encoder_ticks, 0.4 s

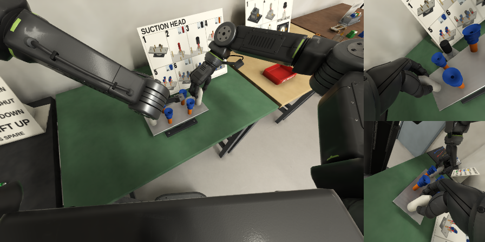R joints 96 35 -102 81 133 -75 -82, 505 -100 120, 0 0 -100, -50 87 0, 20, tips 13 25 104, 20 58 105, 5 57 105, -8 34 48, -18 34 44. L joints 126 19 -126 133 74 -78 140, 412 85 121, 0 0 -100, -88 -48 0, 20, tips 14 -24 104, 20 -56 105, 5 -57 105, -8 -34 48, -18 -34 43. Torso joints 703. Base. Camera 125 -5 509, 54 -4 -84, -7 -100 0
3137,2446,891,2972,3560,1196,1113,20,13,25,104,20,58,105,5,57,105,-8,34,48,-18,34,44,3476,2260,614,3557,2887,1157,3641,20,14,-24,104,20,-56,105,5,-57,105,-8,-34,48,-18,-34,43,703,0,0,2048

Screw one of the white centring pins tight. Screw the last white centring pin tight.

3167,2521,857,3093,3506,1376,1354,3,16,56,89,18,39,99,4,40,98,-8,35,48,-18,35,43,3518,2326,551,3616,2743,1296,3470,3,16,-56,89,18,-39,99,5,-40,98,-8,-35,48,-18,-34,44,704,0,0,2048
